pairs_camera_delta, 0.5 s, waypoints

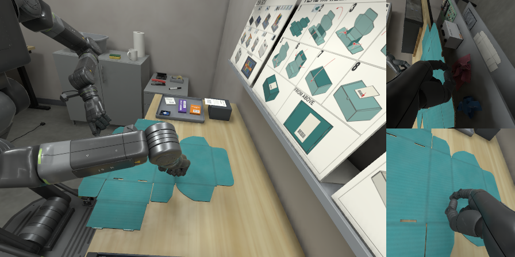R -86 155 564, -26 84 47, 41 -34 85, 0, tips 33 78 94, 29 110 121, 5 40 64, -10 38 58, -22 37 54. L -360 8 758, 37 70 61, -22 -57 79, 0, tips 33 -78 95, 28 -110 121, 5 -41 64, -10 -37 58, -22 -37 55. Base. Camera 1303, 13 -83 -55

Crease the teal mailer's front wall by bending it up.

R: position x=+9 y=+11 z=+13 rotation rx=+0.3 ry=-5.8 rz=-2.4 thumb thumb_x=+0 thumb_y=+1 thumb_z=+0 index index_x=+0 index_y=-1 index_z=+0 middle middle_x=+0 middle_y=+0 middle_z=+0 ring ring_x=+0 ring_y=+0 ring_z=+0 little little_x=+0 little_y=+0 little_z=+0 | L: position x=+24 y=+26 z=+18 rotation rx=-0.3 ry=+12.3 rz=-1.6 thumb thumb_x=+0 thumb_y=+0 thumb_z=+0 index index_x=+0 index_y=+0 index_z=+0 middle middle_x=+0 middle_y=+0 middle_z=+0 ring ring_x=+0 ring_y=+0 ring_z=+0 little little_x=+0 little_y=+0 little_z=+1 | base forward=+0 left=+0 turn_left=+0.0
